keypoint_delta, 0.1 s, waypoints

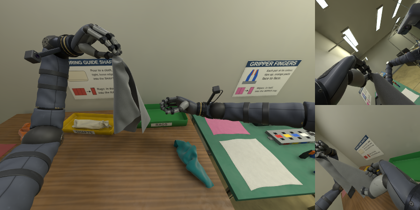R 34 269 372, -92 10 -38, -38 -5 92, 40, tips 15 19 124, 21 75 125, 4 74 125, -12 75 122, -28 77 109. L -132 54 347, 85 51 -13, -48 85 23, 0, tips 15 -46 121, 21 -59 126, 3 -54 125, -13 -51 122, -27 -54 110. Base. Head 0 34. Camera 1385, 0 56 83, 100 0 0

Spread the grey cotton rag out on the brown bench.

R497498494500500499498500507t500500500i500500500r500501500l500501500 L496498493500500503500500503t503480489i499518493m501507497r500499500l500500500 B472499553 E500500
